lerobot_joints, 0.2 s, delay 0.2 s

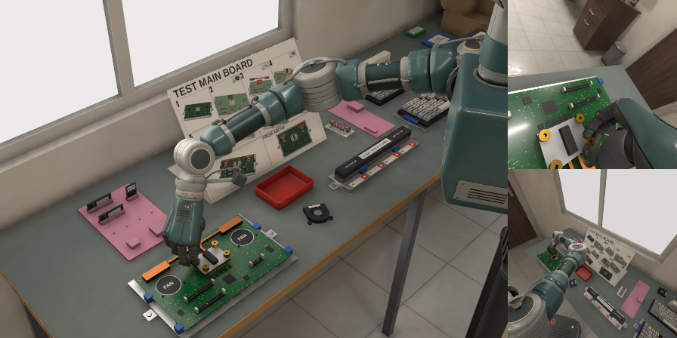R joints 72 6 -91 57 101 -55 -51, 574 139 850, 0 -10 -100, -5 99 -10, 6, tips 14 37 124, 24 58 125, 6 59 125, -10 40 63, -21 39 57. Torso joints 732. Base. Camera 189 949 1802, 23 -75 -63, -96 -29 0
{"j1.pos": 72.3, "j2.pos": 5.8, "j3.pos": -91.4, "j4.pos": 56.5, "j5.pos": 101.2, "j6.pos": -55.4, "j7.pos": -50.8, "grip.pos": 7, "thumb_x.pos": 13.9, "thumb_y.pos": 37.3, "thumb_z.pos": 123.8, "index_x.pos": 23.9, "index_y.pos": 58.5, "index_z.pos": 124.8, "middle_x.pos": 6.1, "middle_y.pos": 58.7, "middle_z.pos": 124.8, "ring_x.pos": -10.0, "ring_y.pos": 40.0, "ring_z.pos": 63.2, "little_x.pos": -21.2, "little_y.pos": 39.0, "little_z.pos": 57.4, "t1.pos": 731.8, "forward.pos": 0.0, "left.pos": 0.0, "turn_left.pos": 0.0}

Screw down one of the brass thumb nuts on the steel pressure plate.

{"j1.pos": 74.9, "j2.pos": 11.0, "j3.pos": -98.3, "j4.pos": 72.8, "j5.pos": 73.2, "j6.pos": -43.6, "j7.pos": 9.7, "grip.pos": 0, "thumb_x.pos": 16.2, "thumb_y.pos": 46.0, "thumb_z.pos": 120.8, "index_x.pos": 23.0, "index_y.pos": 53.2, "index_z.pos": 123.8, "middle_x.pos": 5.9, "middle_y.pos": 52.3, "middle_z.pos": 122.1, "ring_x.pos": -9.9, "ring_y.pos": 40.0, "ring_z.pos": 58.4, "little_x.pos": -20.8, "little_y.pos": 39.8, "little_z.pos": 53.4, "t1.pos": 731.7, "forward.pos": 0.0, "left.pos": 0.1, "turn_left.pos": 0.0}
